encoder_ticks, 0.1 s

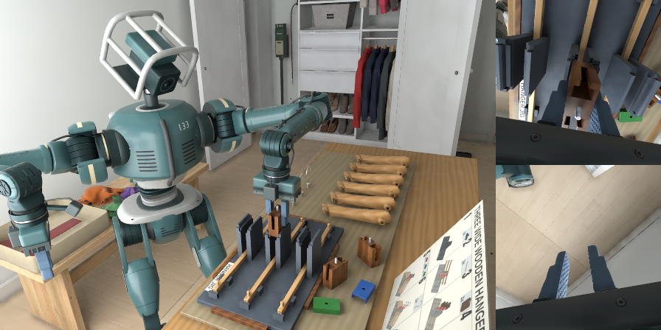R joints 125 75 -114 114 -78 96 -52, 383 -357 170, 1 -1 -100, 100 0 1, 26. L joints 108 44 -101 104 103 -88 4, 449 181 149, 0 0 -100, 82 57 0, 27. Torso joints 348. Base. Camera 1189 -259 678, -82 40 -40, 46 89 -6
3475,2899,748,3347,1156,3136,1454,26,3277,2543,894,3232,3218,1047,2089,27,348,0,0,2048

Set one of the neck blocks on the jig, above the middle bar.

3475,2899,749,3346,1156,3136,1454,26,3276,2543,894,3232,3217,1048,2090,46,348,0,0,2048
